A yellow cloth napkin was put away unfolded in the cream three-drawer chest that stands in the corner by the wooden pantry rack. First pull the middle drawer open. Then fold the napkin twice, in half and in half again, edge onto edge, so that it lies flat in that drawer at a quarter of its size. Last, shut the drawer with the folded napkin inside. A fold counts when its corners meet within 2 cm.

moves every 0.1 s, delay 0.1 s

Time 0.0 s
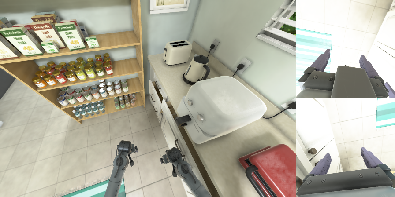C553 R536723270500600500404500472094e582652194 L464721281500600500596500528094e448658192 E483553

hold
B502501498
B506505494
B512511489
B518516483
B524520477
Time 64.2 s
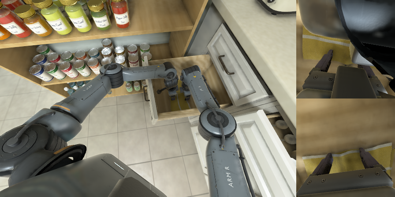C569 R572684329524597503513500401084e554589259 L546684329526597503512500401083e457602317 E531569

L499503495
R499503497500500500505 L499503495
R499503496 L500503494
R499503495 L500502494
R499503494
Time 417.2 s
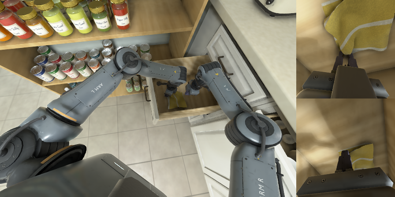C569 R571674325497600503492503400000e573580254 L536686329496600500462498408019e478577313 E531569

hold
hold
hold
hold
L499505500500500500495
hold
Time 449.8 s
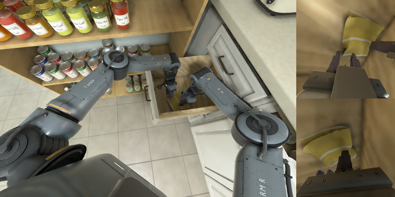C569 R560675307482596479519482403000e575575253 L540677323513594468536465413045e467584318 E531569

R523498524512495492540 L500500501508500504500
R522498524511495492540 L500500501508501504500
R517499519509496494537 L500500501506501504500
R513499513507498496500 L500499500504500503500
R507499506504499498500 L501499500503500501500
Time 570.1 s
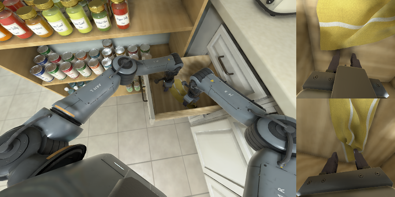C569 R570673308511599493577496564050e581572250 L533683343500600496511496401036e473587314 E531569

L507494510501500497500
L508497510501500497500
R500500500 L508500509
L507501509
L508501508
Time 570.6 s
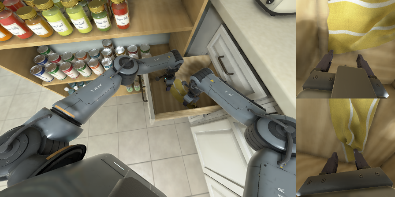C569 R570673309511599493577496564050e581572250 L537682349504600498511497401076e479587311 E531569

L506504506e527507478
L505505505e524508477
L504506503
L502507501
L500507501
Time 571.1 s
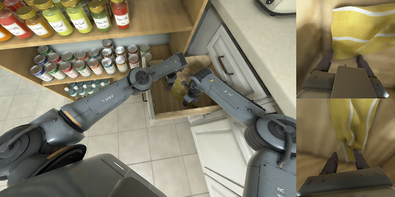C569 R570673308511599493577496564050e580572250 L540685351504600498511497401076e488591301 E531569

L500506500500500500490
L500504497e496499505
L501504493500500500480e491495511
L501503491
L500503490499500500490
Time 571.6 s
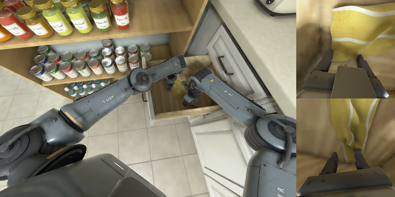C569 R570673309511599493577496564050e581572250 L540686350503600499511499401074e486590304 E531569

L500503490498500500490
L500502491498500499490
L500502491499500499490
L500503494499500500476
hold
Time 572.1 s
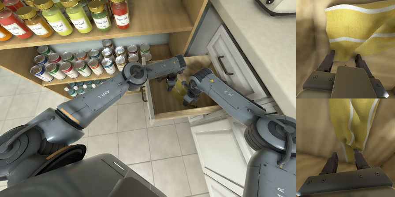C569 R570673309511599493577496564050e581572250 L541686347504600499511498401065e483588307 E531569

hold
hold
hold
hold
hold
L499502495499500499492
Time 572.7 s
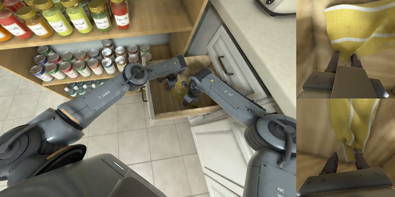C569 R570673309511599493577496564050e581572250 L541686347503600498511498401040e484588306 E531569

L499502493499500499490
L500502493499500500490
L501501494499500500490
L501501493499500500490
L500500494500500500490
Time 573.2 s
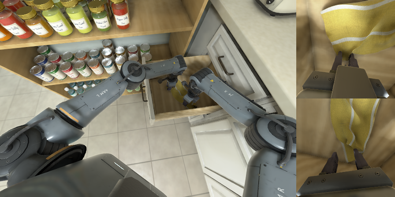C569 R570673309511599493577496564050e581572250 L541686344503600498511497401014e481588308 E531569

L500499495500500500490
L500499497500500500493
L500499499500500500495
L500498500
hold
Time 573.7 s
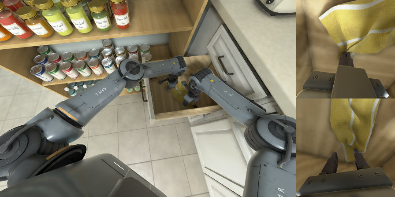C569 R570673309511599493577496564050e581572250 L541685343503600498511498401003e480587310 E531569

L500499500
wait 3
L500499500
L499496501
L499491502
L499487501
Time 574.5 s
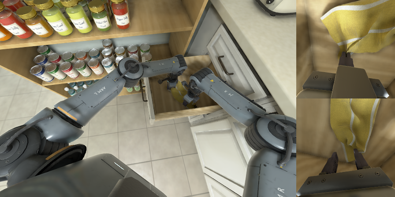C569 R570673309511599493577496564050e581572250 L541683343503600498511498401003e479586311 E531569

L500485500
L500487500
L500489500
L500493500
hold
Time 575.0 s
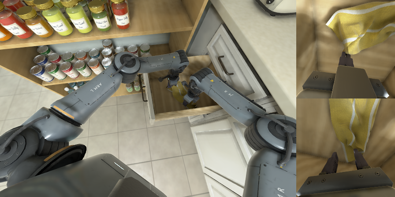C569 R570673309511599493577496564050e581572250 L541676343504600498511498401003e477582313 E531569

hold
L500501500
hold
hold
R500500500500500500460
R503502498499500499460 L498499502
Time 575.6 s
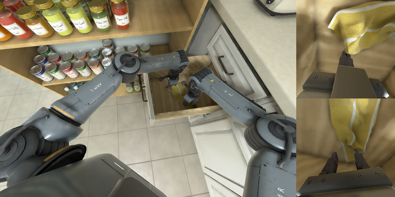C569 R570673308511599493577496564050e581572250 L541677343503600498511498401003e477582313 E531569

R506503495498500498460 L497499504501500499500
R510505493497500497500 L495498506502500499500
R513506491496500496460 L493497508503500500500
R513507490495500495471 L492497508503500500500
R514507490495500495500 L492497508503500499500
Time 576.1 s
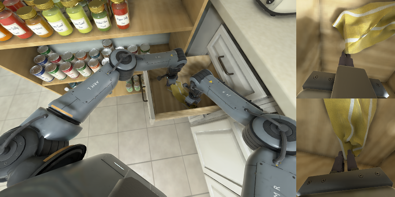C569 R575676304517598487577495564010e579574251 L538675347504600502511501401003e472581316 E531569

R513507491495500496500 L493497508503500499500
R512507492496500496500 L494497508502500500500
R509508494498500497500 L496498505502500500500
R505509496499500498500 L498499502
R502510498499500499500 L499500501
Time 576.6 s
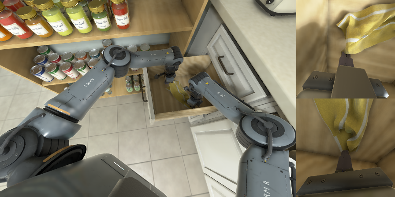C569 R581681301523595481576494564000e577577252 L535674350505600506511505401003e468580318 E531569

R501510499
R499510500
R497509499 L499500499
R491506499500499501500 L497500500500500501500
R485503500500498503500 L496500501500500502500
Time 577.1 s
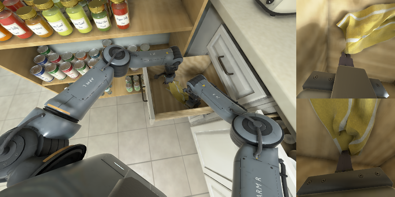C569 R579685300523595481576495565000e575580253 L534674350504600506511506401003e468580319 E531569

R480503500501497504500 L495500500500500502500
R478503499501497504500 L494500500500500502500
R477503499500497504500 L493501500
R477503500501497504500 L494500500500500502500
R477503500501497504500 L493500500
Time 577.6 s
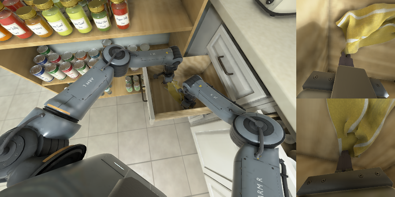C569 R568685301517597484572499569000e575580253 L531674350501600506511506401003e468579319 E531569

R478503499500497504500 L495500500500500502500
R477503499500497504500 L494500500
R477503498500497505500 L495499499500500501500
R478503497500496505500 L495499499500500501500
R478503496500496504500 L496499499500500502500
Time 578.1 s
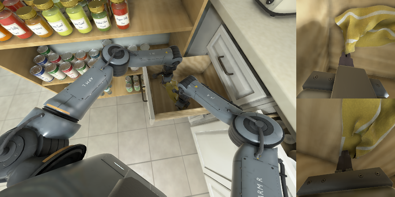C569 R558685301512598485568503573000e574580253 L529674350498600506511506401003e467579319 E531569

R478503496500496504500 L496499499
R477503496500496504500 L497499499500500501500
R477503496500497504500 L496499500
R478503496500497504500 L496499499500500501500e501494501
R483503496500497503500 L496499499e501492501
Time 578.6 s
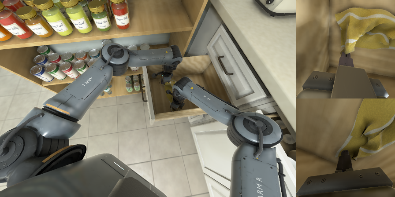C569 R547685299507599487563506577000e573580254 L527673350496600506511507401003e467577319 E531569

R487503497499498502500 L498499499500500501500e503495500
R492502498 Le503498500
R496502498500499501500
hold
hold
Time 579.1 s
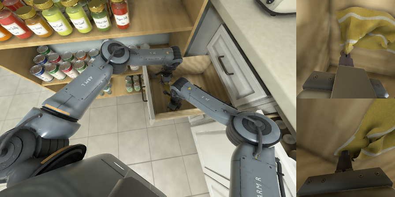C569 R543685299505599487561507579000e573580254 L527673350495600506511507401003e467576319 E531569

hold
R499499499499501500500
R499495499500502500500
R500488501501504500500
R502482503501505500540e504485500
R502482504501508500540e503485501
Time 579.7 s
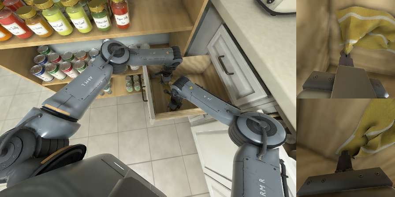C569 R543680299505599487565507576000e575577254 L527673350495600506511507401003e468576319 E531569

R501485505501510500540e502487500
R502490505501513500540e501488500
R503494506501516500540e503493499
R504495507502517500538e504500498 Le501500501
R504495507502518500500
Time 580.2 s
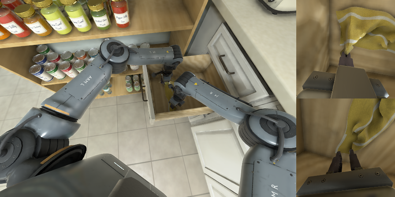C569 R545674302502599489583505556040e576571253 L526672350495600506511507401003e467575319 E531569

R504496509502518500500
R504499507502518500500
R503496507502518500500
R503497507502517500500e502497499
R503497509502517500500e500495500
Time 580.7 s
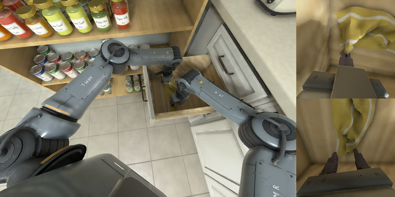C569 R547673307498600493598503521050e578573252 L527673350495600506511507401003e468576319 E531569

R503497509502518500500e501498500
R501499510502518500500e499502501
R500500512502517500500
R498502515503517501500
R497503516503518501500
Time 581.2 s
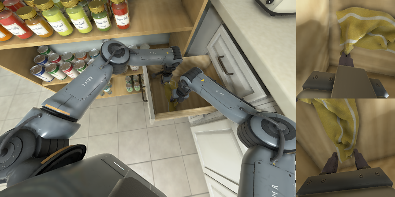C569 R547673314496600499599504487050e577575252 L527673350495600506511507401003e468576319 E531569

R497504515503517501500
R497503515503515501500
R498503511502512501500
R498502507501508501500
hold
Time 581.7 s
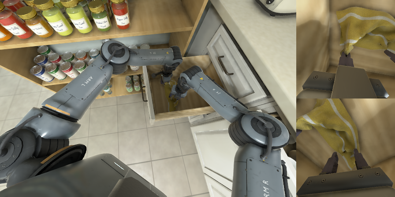C569 R546675320494600503593506465050e574578254 L527673350495600506511507401003e468576319 E531569

R500500501
hold
hold
R499502500500500500490
R496504501500500499500
R494508501499500498500
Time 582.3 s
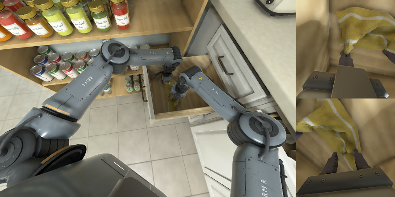C569 R545676320495600503594505465050e573579254 L527673350495600506511507401003e468576319 E531569

R493511502499500498500
R494512501
R497511500
R500511500
R500511500
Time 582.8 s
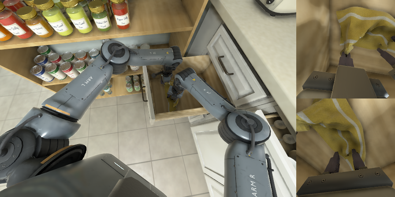C569 R543682321497600502594504465040e568583256 L527673350495600506511507401003e468576319 E531569

R499509500
R500506501
hold
R500501500
R500500500500500500490
hold
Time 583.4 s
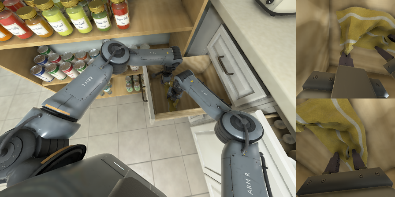C569 R543685321497600502594504465040e567584256 L527673350495600506511507401003e468576319 E531569

hold
hold
hold
hold
R500500500500500500490
hold
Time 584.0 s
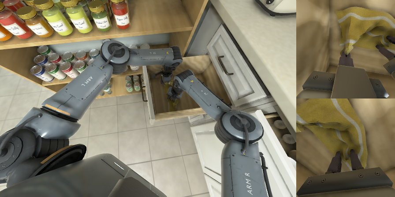C569 R543684321497600502594504465023e567584256 L527673350495600506511507401003e468576319 E531569

R500499500500500500490
R500500499500500500490
R500501499500500500495
R500500500500500500495
R500500500500500500495
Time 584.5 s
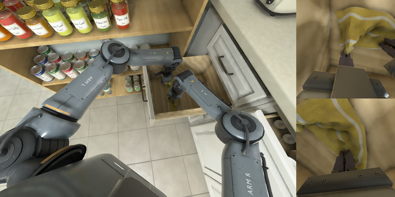C569 R543684321497600503594504465009e567584256 L527673350495600506511507401003e468576319 E531569

hold
R500501500
hold
R500499500
R499496499501500500500
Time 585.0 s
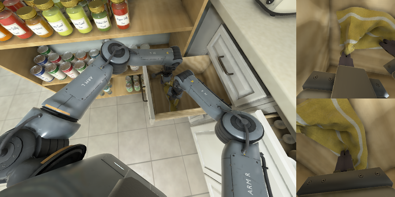C569 R543684321497600503594504465002e567584256 L527673350495600506511507401003e468576319 E531569

R499492498502500500500
R500487495501500500500
R502483493498500500500
R502483492497500500500
R501484491497500500500
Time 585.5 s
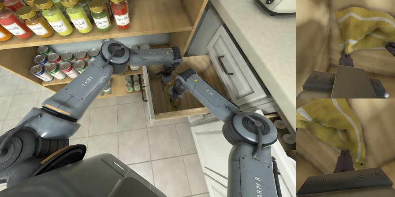C569 R543677318497600502594504465002e572580254 L527673350495600506511507401003e468576319 E531569

R501488491497500500500
R501493493497500499500
R501497496
R500499499
hold
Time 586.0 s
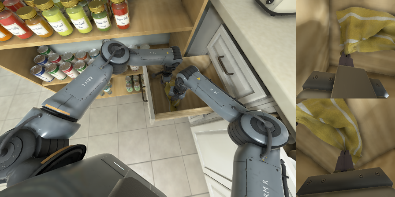C569 R544673315498600498594502465002e574577254 L527673350495600506511507401003e468576319 E531569

hold
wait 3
R499496498500499501500 L500496500
R498491495499498501500e504489498 L500492499
R498485490498496501500e505479499 L501485499500500499500
R496479486498494501500e508475497 L501479499500500498500
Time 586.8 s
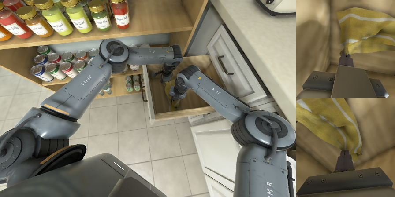C569 R543669312496600497595502468002e575573253 L527669350496600506511507401003e466574320 E531569

R495476485498493502500e508474495 L501476499499500498500e493480505
R495475484497493502500e508477495 L501475499e496478502
R496474485497493502500e507478494 L501473499500500499500e495478502
R495473487498493502500e504473495 L500473499500500499500e492477501
R495472490498494501500e502474495 L499472499500500499500e492478501
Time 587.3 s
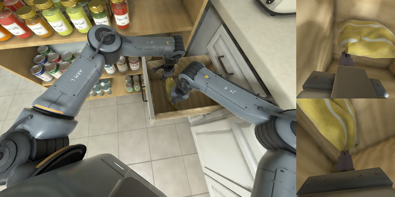C569 R540655304494600493598505481002e579558250 L527655349499600506511506401003e462562321 E531569

R494471493499495501500e500478496 L499471499e494481500
R494470495499495501500e498474495 L499470499e495477498
R495470496499495501500e496472495 L498470499500500499500e495475497
R495471496499496501500e497477495 L497470500e493476497
R493472496499497501500 L495470500e494476496
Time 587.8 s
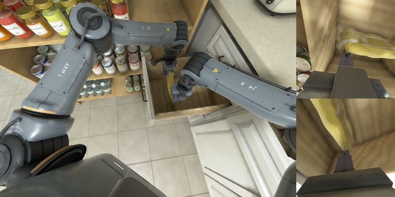C569 R537637301493599491599506491002e579545247 L526637348501600506511506401003e459549321 E531569

R492473497499498502500e496482495 L493471500e492476496
R491474497499498502500e493477494 L492471499e490479496
R490474497e493478494 L491471499e490476494
R490474497500499501500e494483495 L490471500e490476493
R490476497499498502500 L490472500e490480494
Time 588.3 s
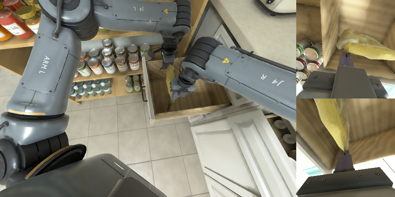C569 R531622300490599491599509494002e576534244 L521620348501600506511506401003e454536318 E531569

R492478497 L491475500e491481494
R493483498 L494480500e494483493
R496490499e496491497 L496487501e497488494
R498496499e497494498
Re499498499 L500498501501499500500
